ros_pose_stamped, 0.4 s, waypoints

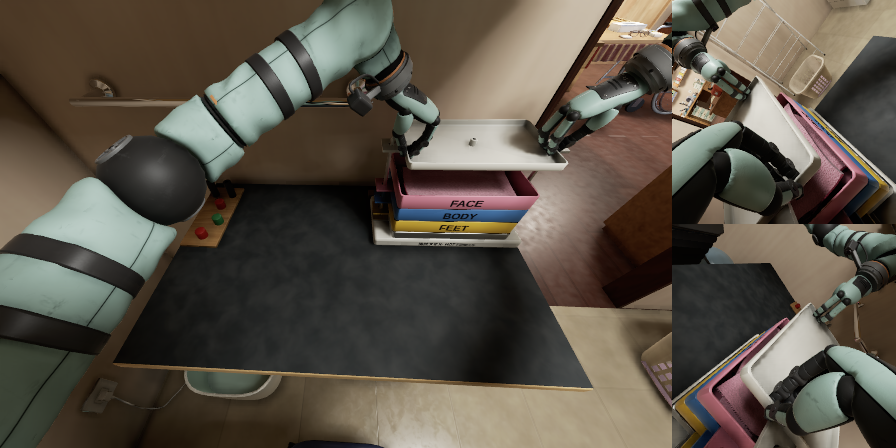R 629 -350 235, 14 1 -99, -5 100 0, 0, tips 14 35 104, 18 44 105, 3 44 105. L 614 -98 233, 14 2 -99, -5 100 2, 0, tips 13 -34 104, 18 -43 104, 2 -43 105. Base. Head 3 32. Camera 232 3 471, 66 5 -75, 5 -100 -2
right_pose: {position: {x: 0.6292, y: -0.3497, z: 0.2346}, orientation: {x: -0.023, y: 0.997, z: 0.002, w: 0.069}}
right_gripper: {position: 0.0000}
right_thumb: {thumb_x: 0.0137, thumb_y: 0.0353, thumb_z: 0.1040}
right_index: {index_x: 0.0180, index_y: 0.0445, index_z: 0.1049}
right_middle: {middle_x: 0.0029, middle_y: 0.0445, middle_z: 0.1048}
left_pose: {position: {x: 0.6140, y: -0.0978, z: 0.2330}, orientation: {x: -0.022, y: 0.997, z: 0.010, w: 0.070}}
left_gripper: {position: 0.0000}
left_thumb: {thumb_x: 0.0128, thumb_y: -0.0337, thumb_z: 0.1036}
left_index: {index_x: 0.0180, index_y: -0.0427, index_z: 0.1042}
left_middle: {middle_x: 0.0022, middle_y: -0.0434, middle_z: 0.1046}
base: {forward: 0.0000, left: 0.0000, turn_left: 0.000}
head: {pan: 0.054, tilt: 0.559}

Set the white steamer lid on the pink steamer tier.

right_pose: {position: {x: 0.6288, y: -0.3498, z: 0.2271}, orientation: {x: -0.022, y: 0.997, z: 0.001, w: 0.069}}
right_thumb: {thumb_x: 0.0182, thumb_y: 0.0680, thumb_z: 0.0838}
right_index: {index_x: 0.0158, index_y: 0.0227, index_z: 0.0924}
right_middle: {middle_x: 0.0044, middle_y: 0.0310, middle_z: 0.0974}
left_pose: {position: {x: 0.6140, y: -0.0973, z: 0.2257}, orientation: {x: -0.023, y: 0.997, z: 0.010, w: 0.070}}
left_thumb: {thumb_x: 0.0186, thumb_y: -0.0648, thumb_z: 0.0855}
left_index: {index_x: 0.0156, index_y: -0.0248, index_z: 0.0942}
left_middle: {middle_x: 0.0050, middle_y: -0.0297, middle_z: 0.0959}
base: {forward: 0.0000, left: 0.0002, turn_left: 0.000}
head: {pan: 0.054, tilt: 0.557}
